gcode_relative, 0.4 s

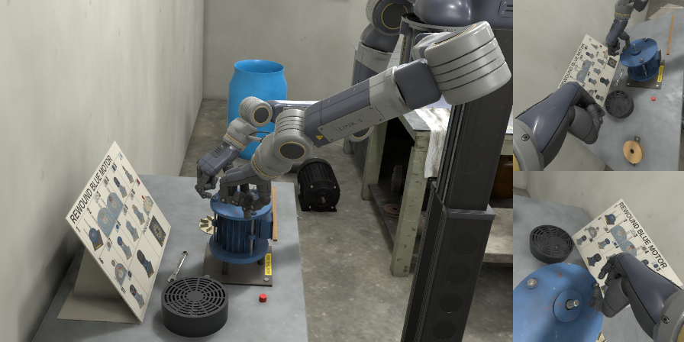R 493 -4 197, 2 2 -100, 83 56 3, 9, tips 17 30 107, 18 64 108, 6 43 74, -10 40 66, -22 39 59. L 409 294 324, 0 0 -100, -71 71 -1, 0, tips 21 -44 80, 17 -48 125, 6 -44 74, -10 -40 66, -22 -39 59. Base. Camera 406 1308 898, -1 -90 -43, -100 -2 5

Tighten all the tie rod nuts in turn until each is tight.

T1 G91 G1 X0.1 Y0.0 Z-5.0 A0.5 B-0.8 C-0.5 S9.2
